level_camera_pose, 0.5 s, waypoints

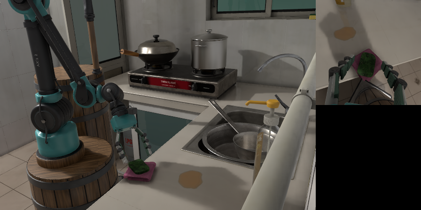R -101 508 839, 35 75 -56, -85 0 -53, 83. Camera 744, -2 35 94, 100 5 0
R475627460535575444415500447083

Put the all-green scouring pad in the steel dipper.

R475633459534576445415500447083
